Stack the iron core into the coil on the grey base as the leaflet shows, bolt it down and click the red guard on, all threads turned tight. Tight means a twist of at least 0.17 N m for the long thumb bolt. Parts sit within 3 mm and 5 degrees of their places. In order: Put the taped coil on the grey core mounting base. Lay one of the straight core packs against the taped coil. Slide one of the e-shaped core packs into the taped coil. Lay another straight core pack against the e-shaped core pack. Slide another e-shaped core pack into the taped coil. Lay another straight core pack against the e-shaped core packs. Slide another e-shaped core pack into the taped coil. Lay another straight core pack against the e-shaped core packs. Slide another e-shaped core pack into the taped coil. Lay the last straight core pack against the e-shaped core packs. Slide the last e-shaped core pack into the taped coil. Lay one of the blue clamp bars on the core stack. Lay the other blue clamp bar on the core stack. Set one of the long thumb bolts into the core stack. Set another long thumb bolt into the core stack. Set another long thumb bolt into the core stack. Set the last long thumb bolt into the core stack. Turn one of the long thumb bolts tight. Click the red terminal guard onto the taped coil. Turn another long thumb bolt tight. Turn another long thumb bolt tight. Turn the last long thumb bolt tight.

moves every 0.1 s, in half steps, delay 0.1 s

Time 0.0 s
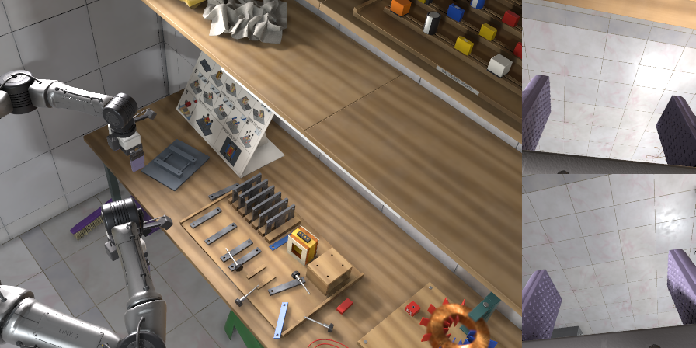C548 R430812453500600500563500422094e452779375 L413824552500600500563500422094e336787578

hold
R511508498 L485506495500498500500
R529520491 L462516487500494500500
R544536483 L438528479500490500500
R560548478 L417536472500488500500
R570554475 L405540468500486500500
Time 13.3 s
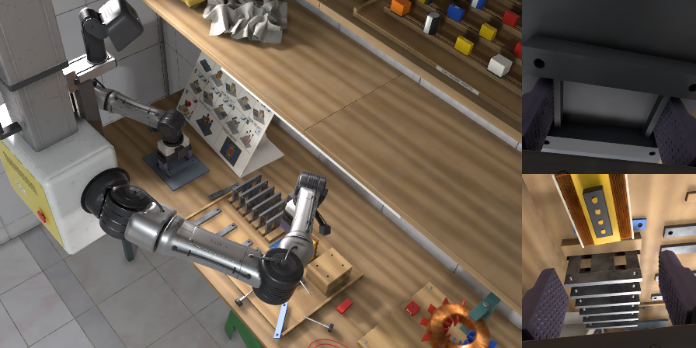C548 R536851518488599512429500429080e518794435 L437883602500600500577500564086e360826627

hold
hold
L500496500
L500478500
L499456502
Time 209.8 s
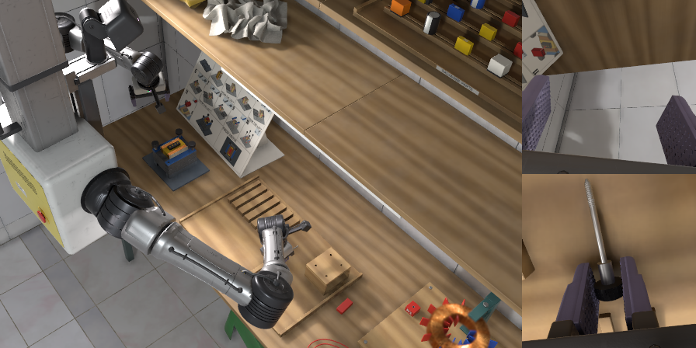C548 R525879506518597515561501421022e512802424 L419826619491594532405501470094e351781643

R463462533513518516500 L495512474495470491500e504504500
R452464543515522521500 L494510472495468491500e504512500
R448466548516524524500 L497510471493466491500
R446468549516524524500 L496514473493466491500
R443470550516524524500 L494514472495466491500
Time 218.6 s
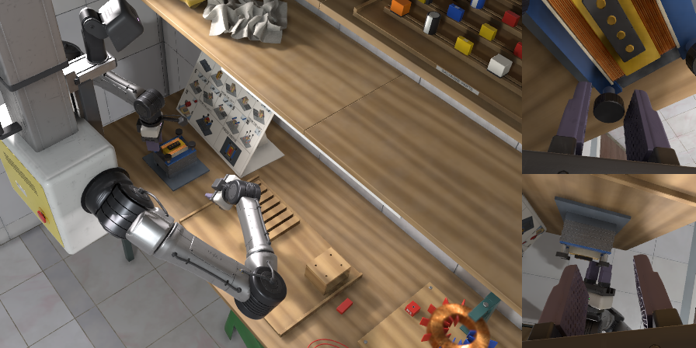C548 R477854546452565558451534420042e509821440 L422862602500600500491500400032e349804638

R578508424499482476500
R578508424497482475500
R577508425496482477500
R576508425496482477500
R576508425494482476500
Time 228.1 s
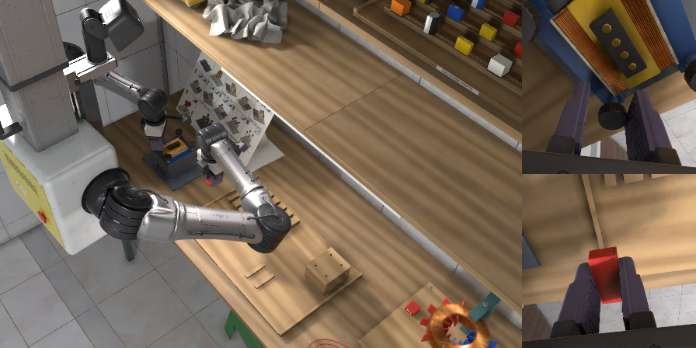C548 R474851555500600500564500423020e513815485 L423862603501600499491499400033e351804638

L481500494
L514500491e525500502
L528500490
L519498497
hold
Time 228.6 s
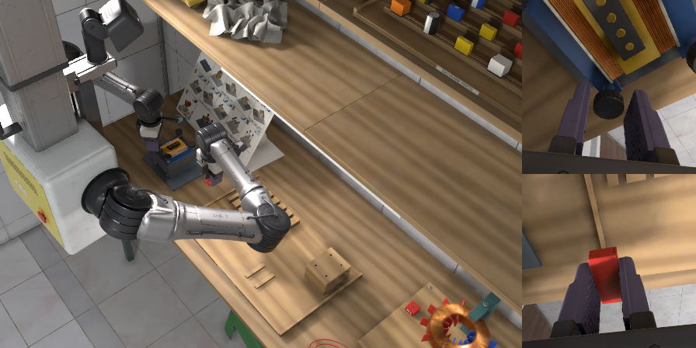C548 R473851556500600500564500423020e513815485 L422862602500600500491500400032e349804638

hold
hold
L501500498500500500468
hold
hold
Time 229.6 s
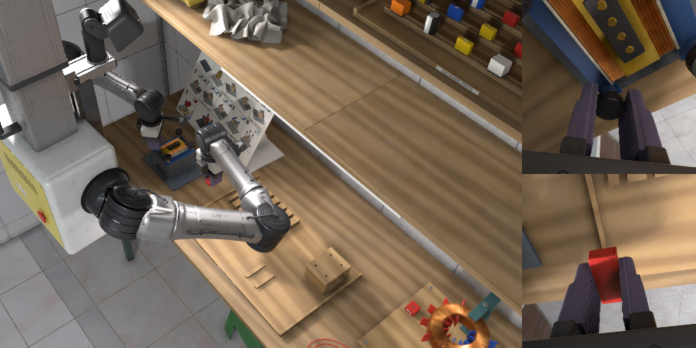C548 R473851556500600500564500423020e513815485 L422861602500600500491500400022e350804638

L500502500500564500500
L500500500500580500500
L498500499500582500500
L500500500500582500500
L501500498500584500500e507482505
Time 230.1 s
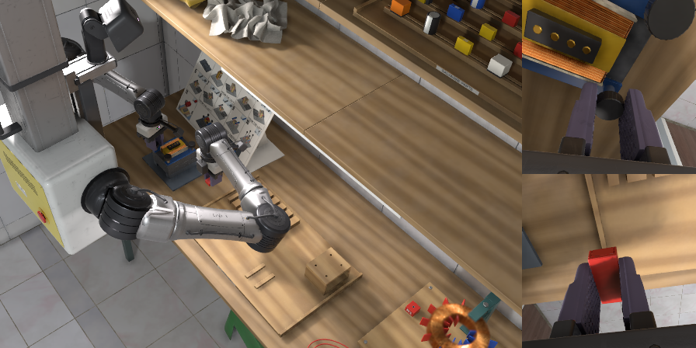C548 R473851556500600500564500423020e513815485 L422862602500600500435500424023e350801639

L501500498500584500500
L498500499500576500510
L498500499500548500509
hold
L500500500500504500500
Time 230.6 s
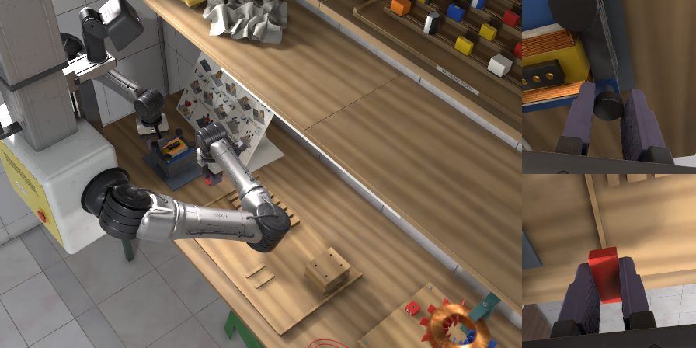C548 R473851556500600500564500423020e513815485 L422862602500600500404500473030e352798640

L500500500500494500500
L500500500500454500500
L500496500500420500500
L501482498500432500500e497498501
L504468495500460500500
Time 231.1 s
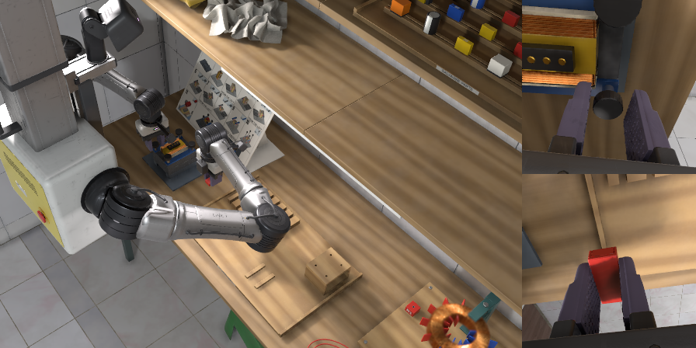C548 R473851556500600500564500423020e513815485 L422861602500600500420500440032e351800640

L518474481500468500500
L533488461500466500500
L542498450500464500500
L542500450500462500500
L537506457500464500500
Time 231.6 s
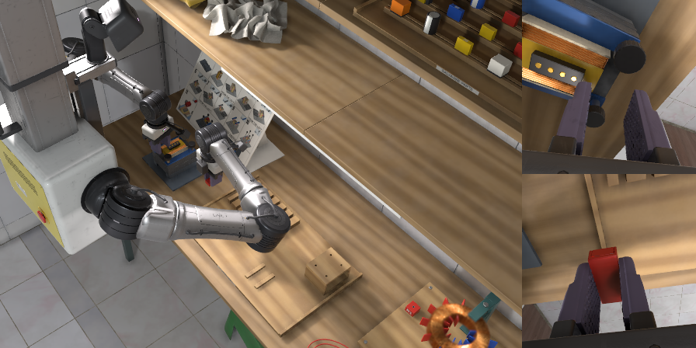C548 R473851556500600500564500423020e513815485 L429856593500600500444500417032e360801639

L529512466500470500500
L515522480500476500500
L505528493500482500500
L500520500
L499508502
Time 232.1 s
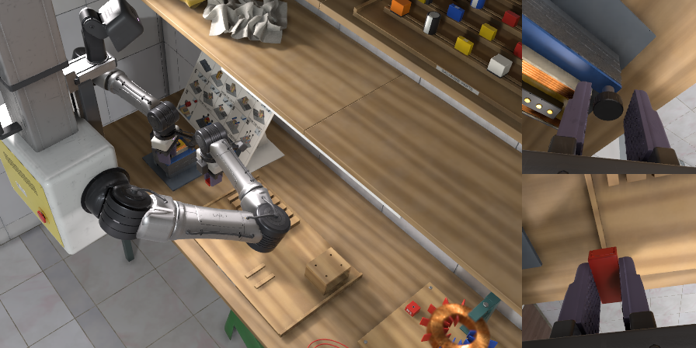C548 R473851556500600500564500423020e513815485 L434861587500600500465500406032e368807635

hold
hold
L481500503
L465498506
L469500496
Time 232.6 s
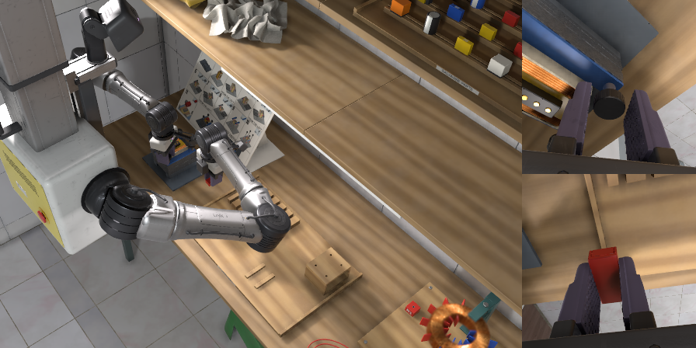C548 R473851556500600500564500423020e513815485 L432862588500600500465500406032e367808635

L492500488
L529500475e540502492
L560500468
L556500488
L527500518
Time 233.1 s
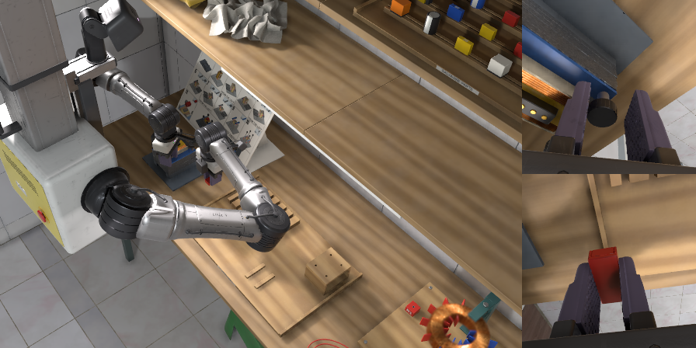C548 R473851556500600500564500423020e513815485 L437862585500600501465501406032e371808634

L477500536
L441500534
L446498511
L476498480
L526500463
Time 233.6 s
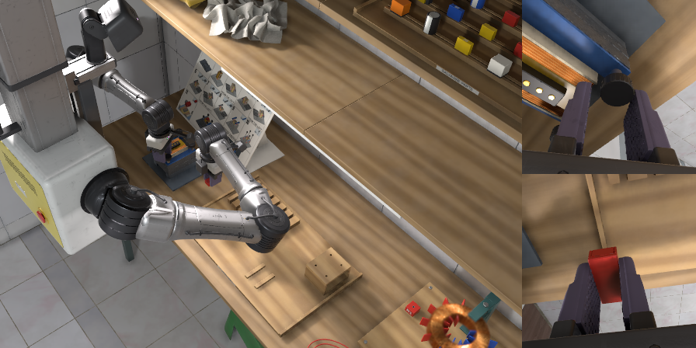C548 R473851556500600501564501423020e513815485 L429861589500600500465500406032e364807636

L561502466
L554502489
L525500519
L476500538
L442500533e436484520
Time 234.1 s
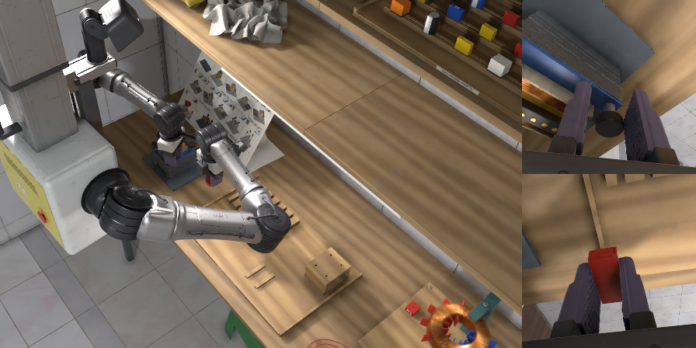C548 R473851555500600500564500423020e513815485 L438862587500600500465500406034e372808634

L446498511
L475498481
L524500462
L559502466
L554502489
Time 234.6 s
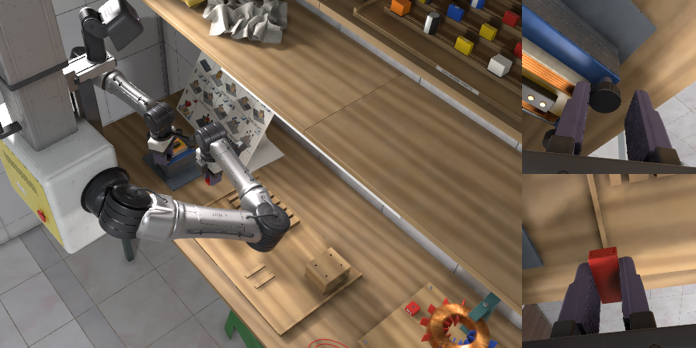C548 R473851556500600501564500423020e513815485 L433861586500600501466501406033e367808635

L525500519
L477500536
L442500533
L446498511
L475498481
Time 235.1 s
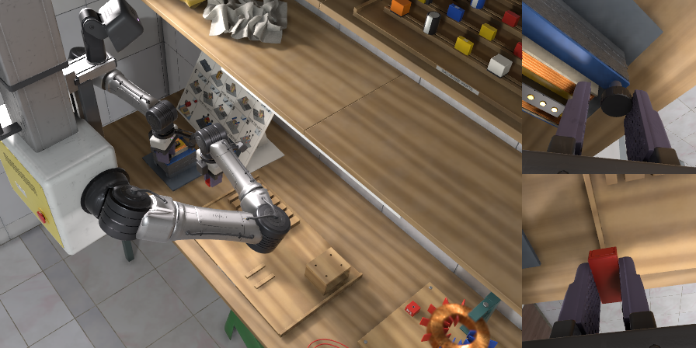C548 R473851555500600500564500423020e512815485 L431862590500600500465500406032e366807636

L524500462
L559502466e567506484
L554502489
L525500519
L476500538
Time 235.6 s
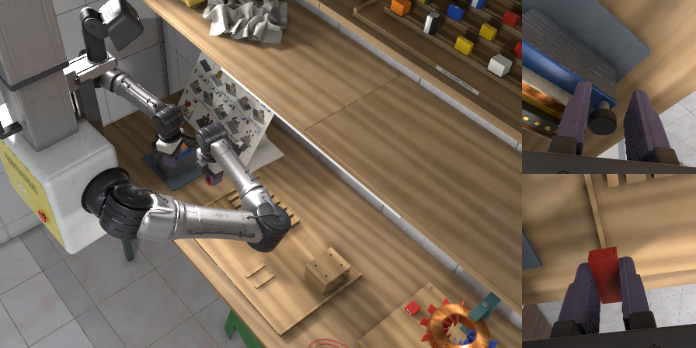C548 R473851555500600500564500423020e513815485 L439862586500600500465500406032e373808634

L441498534
L446498511
L476498480
L524500462
L558502467
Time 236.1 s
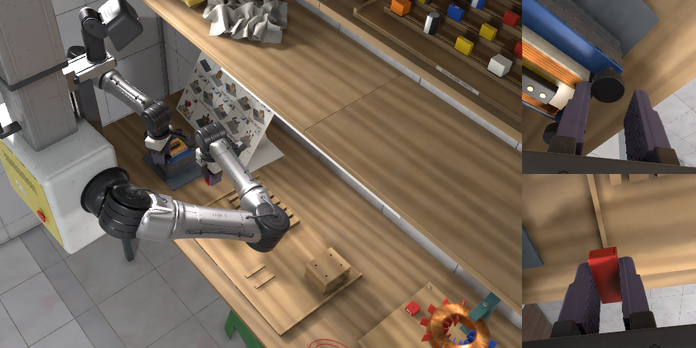C548 R473851556500600501564500423020e512815485 L430861588500600501466501406033e364807636

L554502489
L525500519
L477500536
L442500533
L446500511
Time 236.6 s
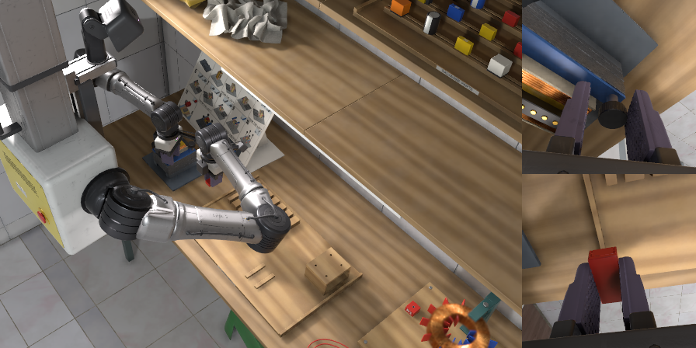C548 R473851555500600500564500423020e512815485 L435862588500600500465500406033e370808635

L473498483e493500501
L521500463e540506490
L561500466e565510483
L559500487e548502489
L530500516
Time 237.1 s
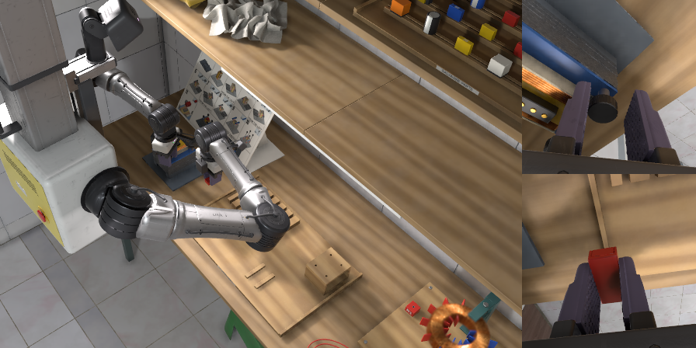C548 R473851556500600500564500423020e513815485 L436862585499600502466501406032e371808634

L478500534496500499500
L439500534
L444500512
L471498482
L521500463
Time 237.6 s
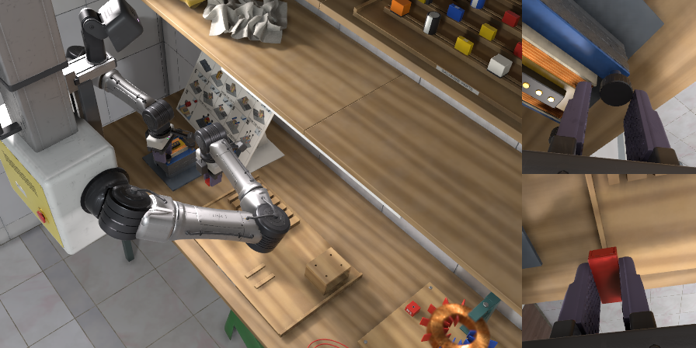C548 R473851556500600501564501423020e513815485 L429862589500600500466500406032e364807636

L560502468
L559500487
L530500516
L476500538
L439500534
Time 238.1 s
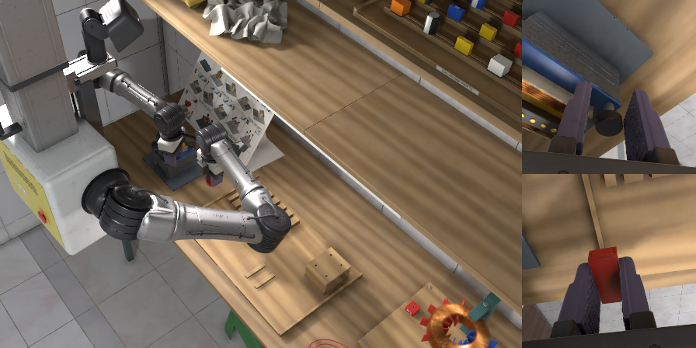C548 R474851555500600500564500423020e513815485 L439862587500600499465499406034e372808634

L444500512
L473500483
L523500464e542502491
L561500466e569504485
L558498489
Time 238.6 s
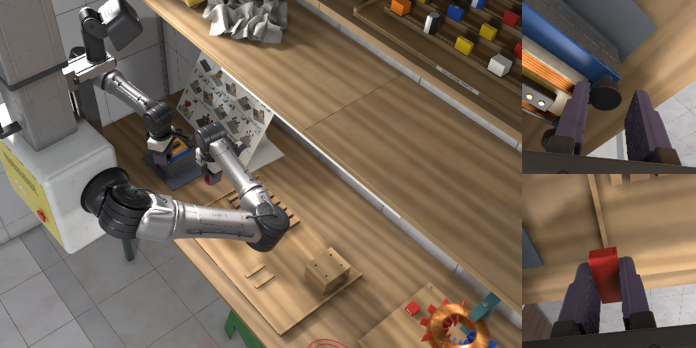C548 R472851557500600501564501423020e513815485 L433862587500600500466500406033e366808635

L530500516
L477500536
L440500536
L449500520
L480500501
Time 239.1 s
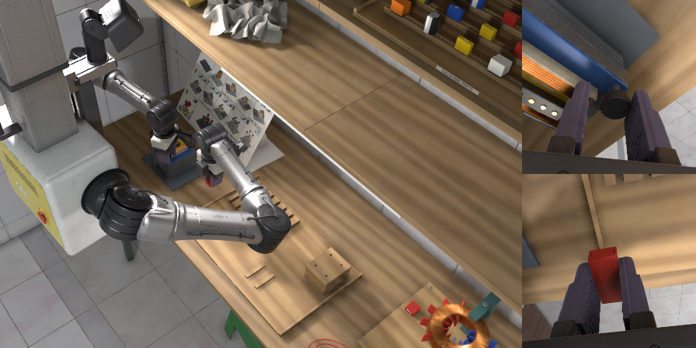C548 R473851555500600500564500423020e513815485 L432862589501600498466499406033e366807636

L512500487
L524500484
L517500490
hold
hold
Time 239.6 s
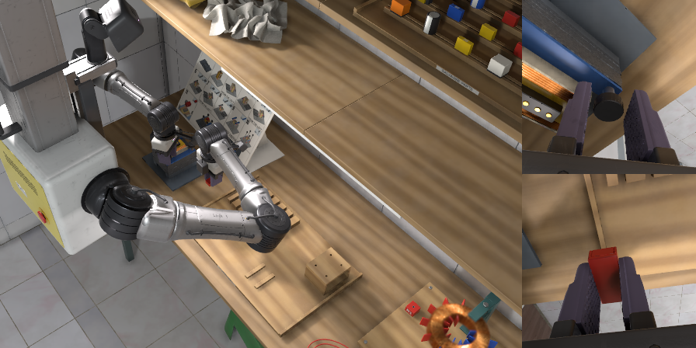C548 R473851556500600500564500423020e513815485 L434862587500600500466500406032e368808635

hold
L500500500500500500468
hold
hold
hold
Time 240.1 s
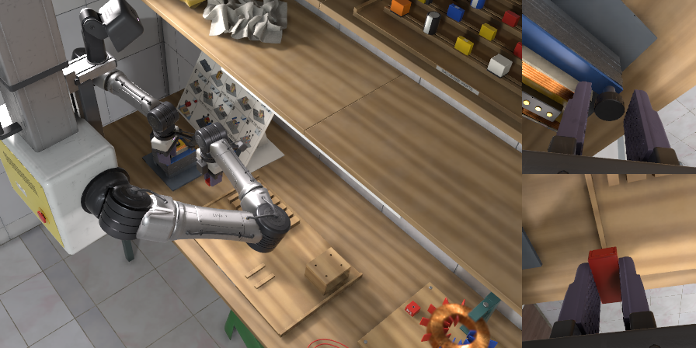C548 R473851556500600500564500423020e513815485 L434862588500600500466500406032e368808635

hold
hold
hold
hold
L500500500500506500500
L500500500500534500500
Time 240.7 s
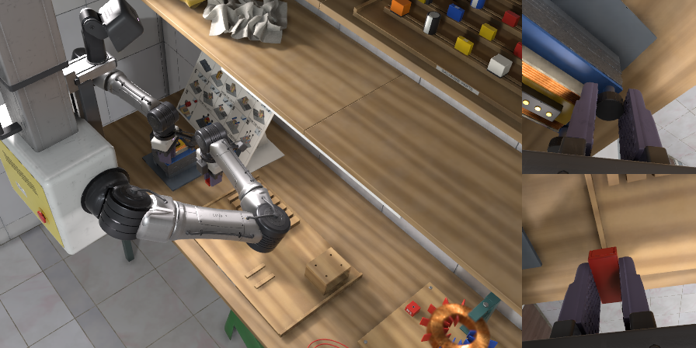C548 R473851556500600500564500423020e513815485 L434862587500600500465500406022e368808635

L500500500500566500500
L500500500500580500500
L500500500500582500500e510474506
L500500500500582500500
L500500500500584500500
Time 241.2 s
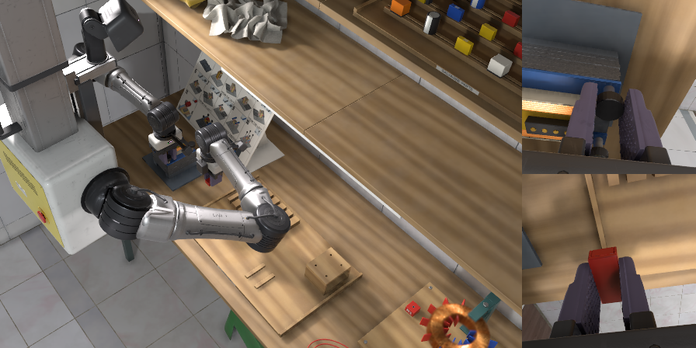C548 R473851556500600500564500423020e513815485 L434862587500600500417500443023e369804636

L500500500500584500500
L501500498500576500510
L500500500500548500509
L500500500500518500500
hold
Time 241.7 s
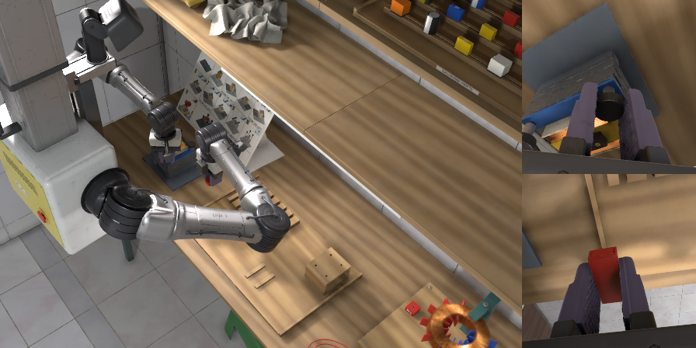C548 R473851556500600500564500423020e513815485 L434862587500600500400500499022e371800637

hold
hold
L500496500
L501480503500498500500
L508466507500494500500
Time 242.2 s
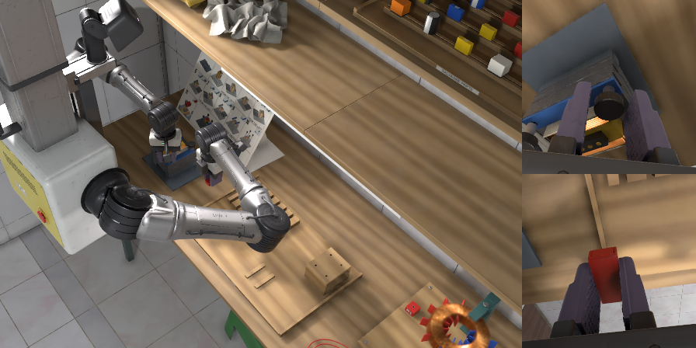C548 R473851556500600500564500423020e513815485 L434861587499600500400499500032e371800637

L531472525500490500500
L555488546500488500500
L566498555500488500500
L565502552500488500500e531492493
L550508542501490498500e526494493
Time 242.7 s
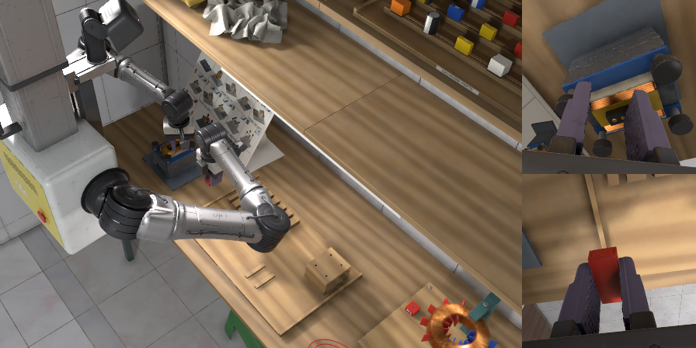C548 R473851556500600500564500423020e513815485 L446856597499600500400499490032e375796637

L534514529501492498500
L516522515500494500500
L505526504500494500500
L500518500
hold
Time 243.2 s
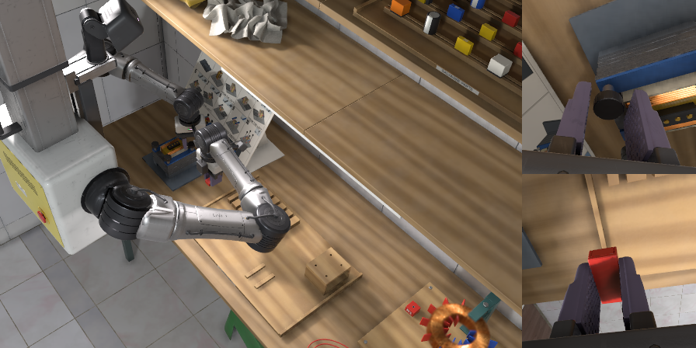C548 R473851556500600500564500423020e513815485 L452861603500600500401500483032e379797635

hold
hold
L493500517
L487500532
L484500524
L485500500
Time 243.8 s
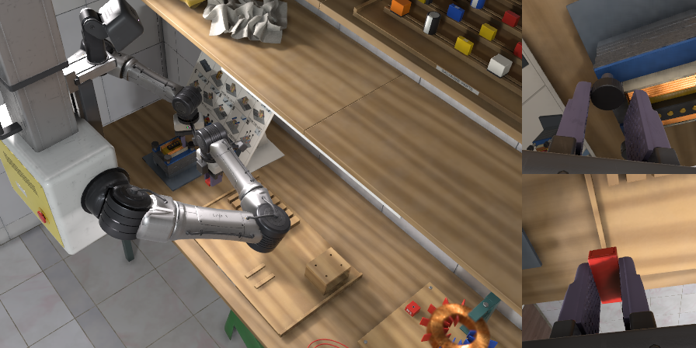C548 R473851556500600500564500423020e513815485 L450861607500600500401500483033e377798636

L491502464
L500502435
L518502445
L528502483
L520500536
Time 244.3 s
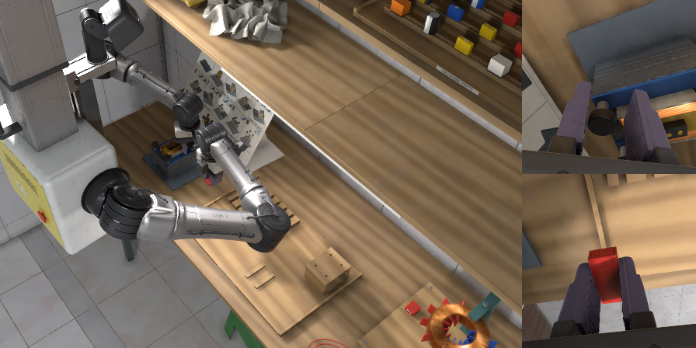C548 R473851555500600500564500423020e513815485 L453862598500600500401500483032e381799635

L499496566
L478496554
L469496513
L480500459e495498502
L502502432
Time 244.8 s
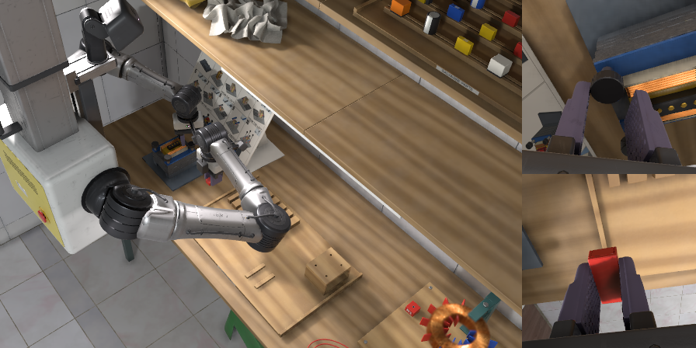C548 R473851556500600501564500423020e513815485 L450861607501600500402501483034e376798636

L518502445
L527502485
L519500538
L499498566
L478498554
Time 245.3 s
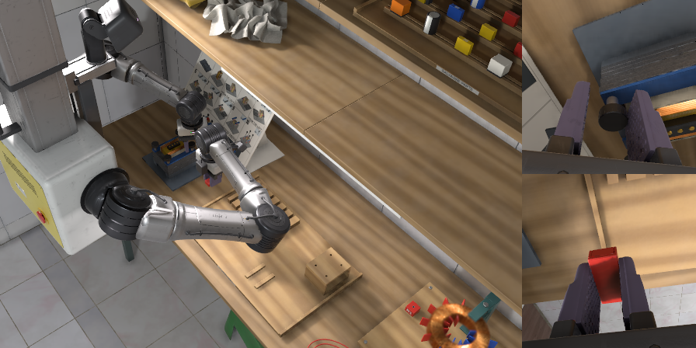C548 R473851555500600500564500423020e512815485 L453862603499600499401499483033e382799634

L469498513
L479500461
L502502432
L518502445
L527502485
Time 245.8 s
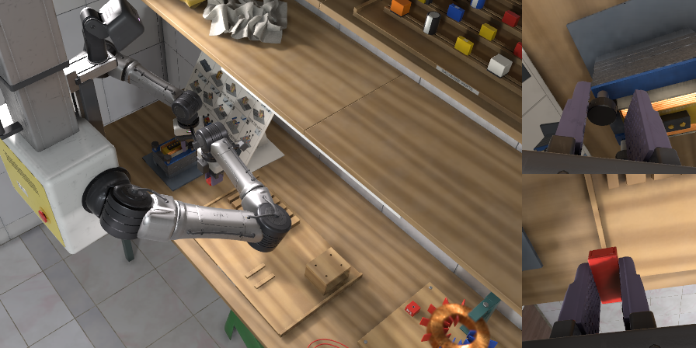C548 R474851556500600500564500423020e513815485 L452861599501600500401501483032e379799635

L519500538e506488500
L501498567
L478496554
L469496513
L479500461
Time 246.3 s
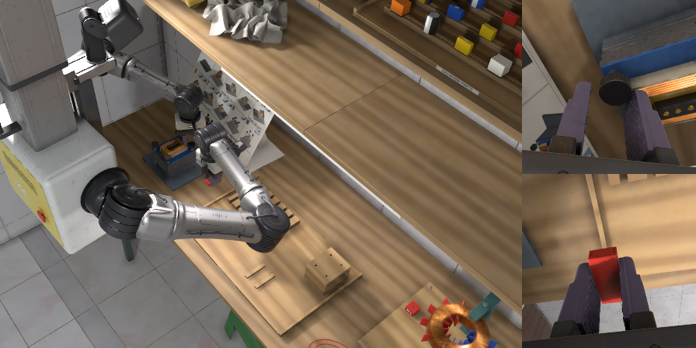C548 R473851556500600501564500423020e512815485 L451861607500600500401500483032e378797636

L502504432
L518504445
L527502485
L519500538
L499498566
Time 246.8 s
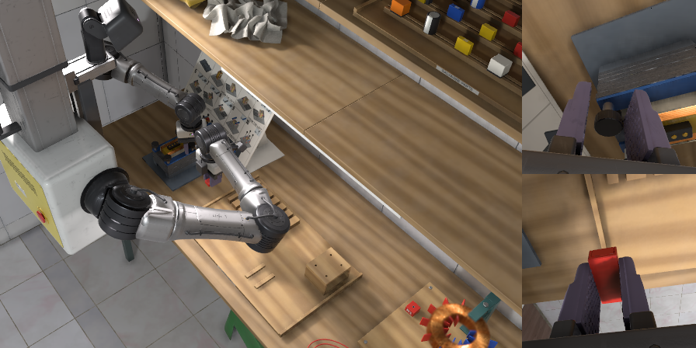C548 R473851555500600500564500423020e512815485 L454862599499600500401499483034e382799634

L479498552
L469498513
L479500461
L502502432e527504491
L518502445
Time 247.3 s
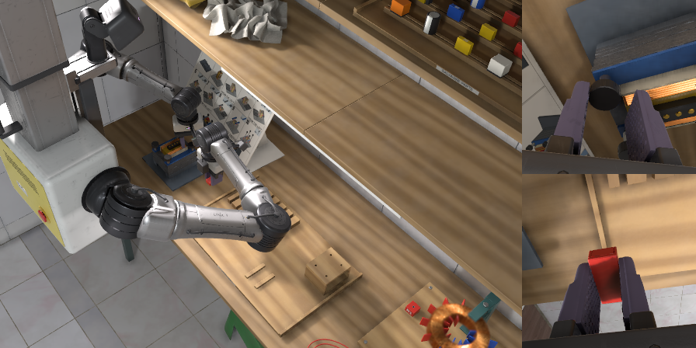C548 R474851556500600501564500423020e513815485 L451861603501600500402501483033e376799636

L527502485
L519500538
L499498566
L479496552
L469496513
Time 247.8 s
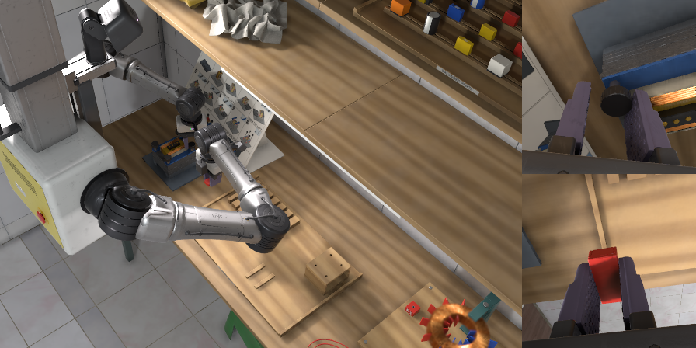C548 R473851556500600500564500423020e513815485 L453862606499600500401499483032e380798635

L479500461
L502504432
L518504445
L528504483
L520500536
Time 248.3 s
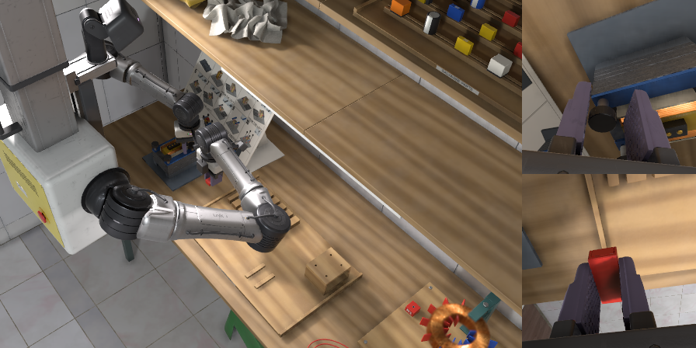C548 R473851555500600500564500423020e513815485 L453862598500600500401500483032e381799635

L499496566
L479496556e461486517
L468496520e467490513
L480500464e493502501
L500504431e526510489
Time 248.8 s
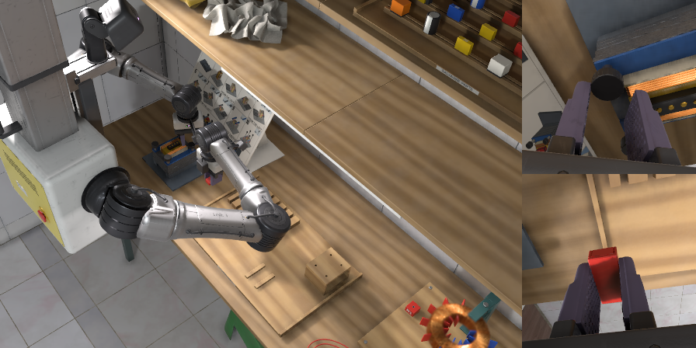C548 R473851556500600501564500423020e513815485 L450861607500600501402501482034e376797636

L519504437
L529506475
L521502534
L498496568
L478494560
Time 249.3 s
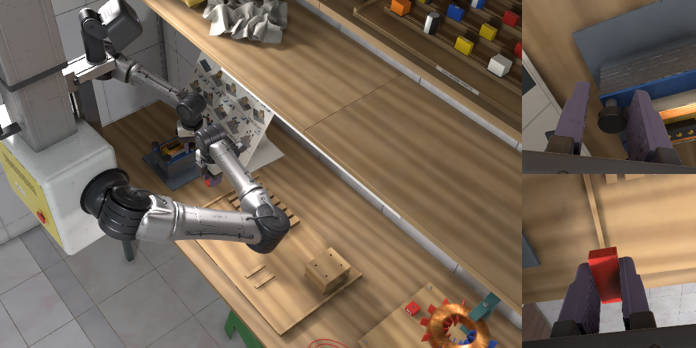C548 R473851555500600500564500423020e512815485 L454862601499600499401499483033e382799634

L468496520
L479502461
L501504429
L518504440
L529504481
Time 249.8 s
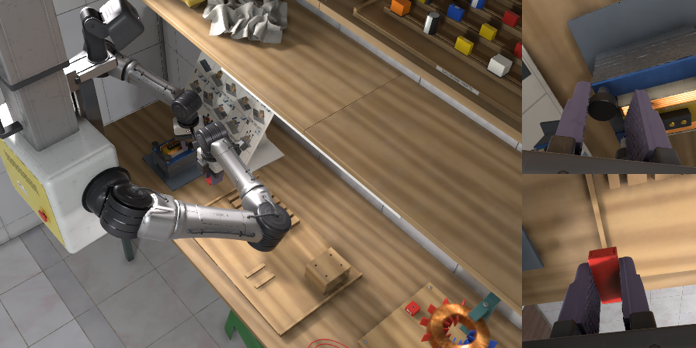C548 R474851556500600501564500423020e513815485 L452861600501600501402501483032e378799635

L520500536
L501496567
L490496552e473486513
L488496513
L492498482
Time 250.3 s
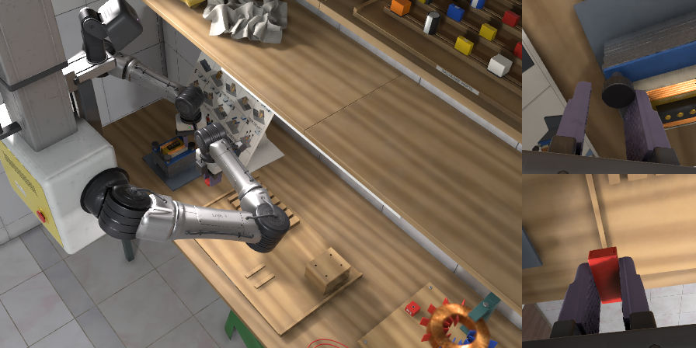C548 R473851556500600501564500423020e512815485 L453861607500600500401500483032e379798635

L496502473
L501502481
L502500494
hold
hold
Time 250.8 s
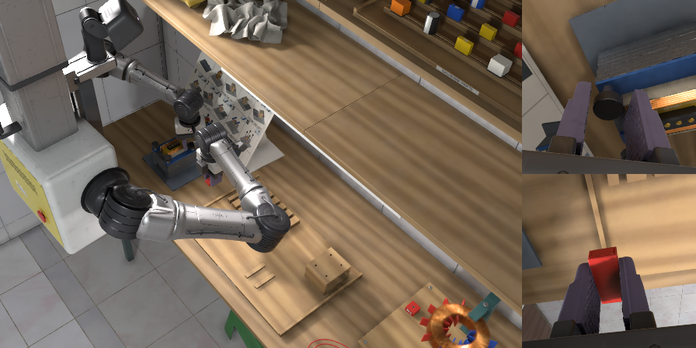C548 R473851556500600500564500423020e512815485 L452862603500600500401500483032e379798635

L500500500500500500468
hold
hold
hold
hold
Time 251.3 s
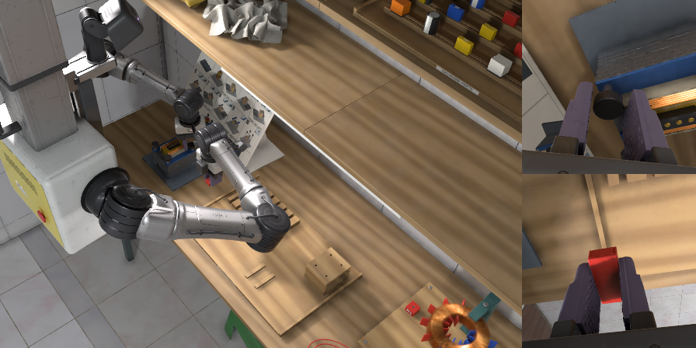C548 R473851556500600500564500423020e512815485 L452862603500600500401500483025e379798635

L498500499
L498500499500506500500
L498500499500534500500
L498500499500566500500
L498500499500580500500
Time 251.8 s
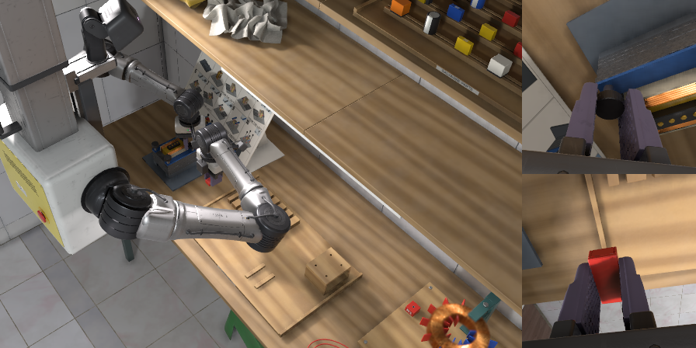C548 R473851556500600500564500423020e512815485 L452862603500600500400500499022e379798635

L498500499500584500500
L496500499500584500500
L496500499499584502500e506484502
L497500501499584502500
L497500501500578500510
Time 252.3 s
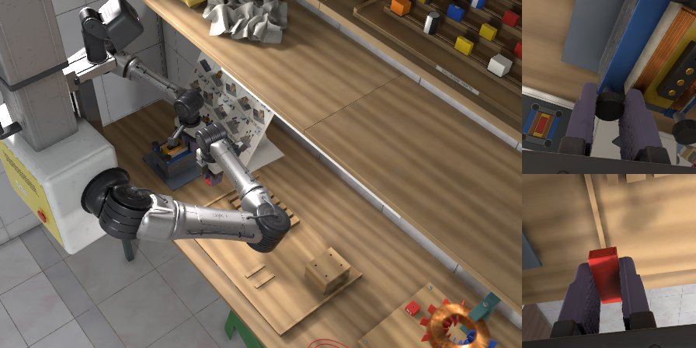C548 R473851556500600500564500423020e512815485 L452862602500600500428500569023e380795636

L497500501500548500509
L497500501500518500500
hold
hold
hold
